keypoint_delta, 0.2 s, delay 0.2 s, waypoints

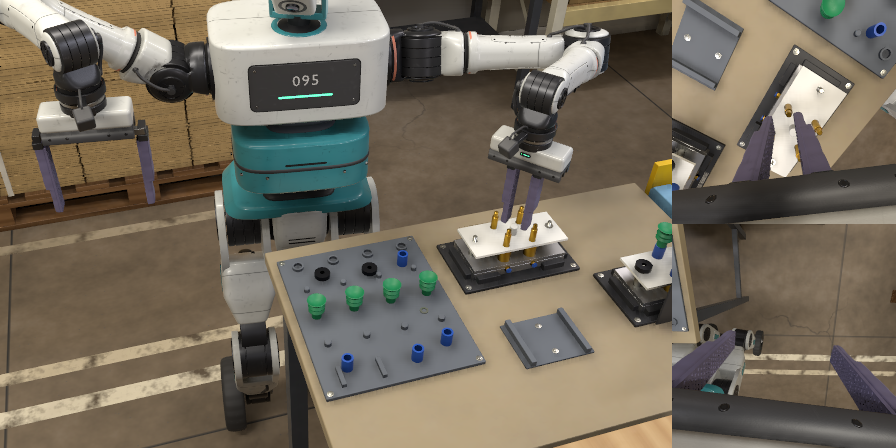R -353 736 950, 0 100 0, -99 0 -17, 128. L 337 869 1072, 0 100 0, -83 0 55, 27. Base. Camera 991, 1 64 77, 100 -1 0

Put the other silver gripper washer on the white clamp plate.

R501500499500500501500500501 L438518457492499487504499514 B500500500
